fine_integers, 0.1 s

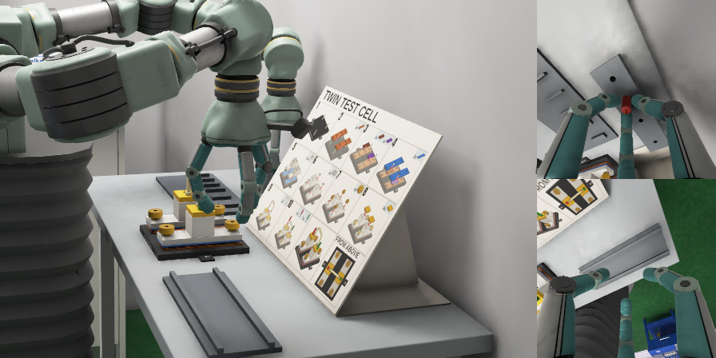R 361 -410 171, 1 0 -100, -86 -52 -1, 55, tips 0 -36 146, 31 18 147, -31 17 147. L 633 165 68, 0 0 -100, 100 0 0, 19, tips 0 17 147, 16 -9 147, -15 -9 147. Base. Camera 10 -1537 535, 32 91 -27, 95 -32 4
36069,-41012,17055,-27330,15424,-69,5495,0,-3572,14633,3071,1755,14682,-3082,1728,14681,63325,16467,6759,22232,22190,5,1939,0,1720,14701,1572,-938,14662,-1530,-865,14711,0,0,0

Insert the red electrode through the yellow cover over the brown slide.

36083,-40988,17062,-27329,15423,-65,5519,0,-3577,14713,3013,1698,14676,-3041,1680,14673,63327,16470,6767,22235,22187,6,1054,0,1120,14701,1172,-638,14662,-1030,-565,14711,-5,1,-2
